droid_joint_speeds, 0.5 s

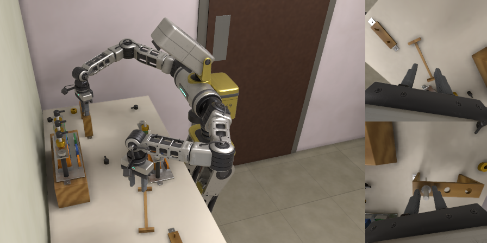R joints 105 44 -114 78 -77 79 15, 524 -290 982, 0 0 -100, 27 -96 0, 30. L joints 113 71 -109 109 97 -90 -103, 402 345 1023, 0 0 -100, 66 -75 0, 42. Torso joints 438. Base. Camera 600 1325 1983, -29 -78 -56, -95 33 3

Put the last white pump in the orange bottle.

[0.07, 0.00, 0.03, 0.00, 0.03, 0.09, 0.00, 0.93, 0.00, 0.00, 0.00, 0.00, 0.00, 0.00, 0.00, 0.61, 0.000, 0.000, 0.000, 0.000]
